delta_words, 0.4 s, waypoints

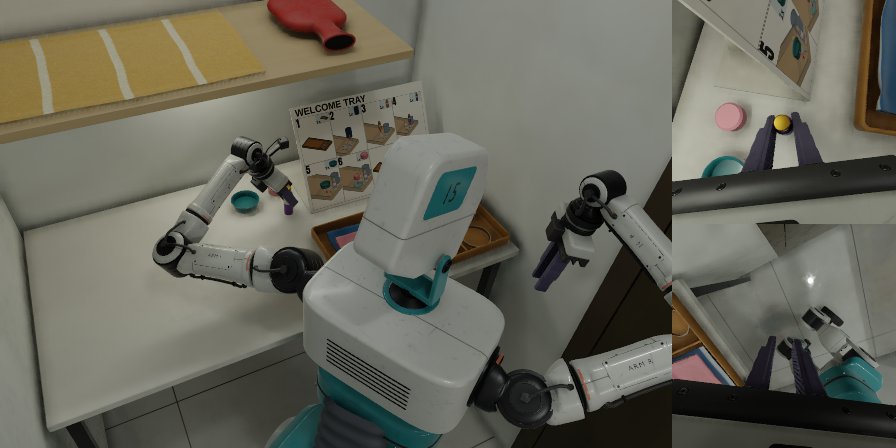R 466 888 780, -15 99 2, -12 0 -99, 25. L -99 1034 1189, 35 87 33, 69 0 -73, 24. Base. Camera 1085, 2 69 73, 100 -3 0

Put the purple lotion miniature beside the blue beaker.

R away 1 L up 40 tipaway 0 close 24 B500500500
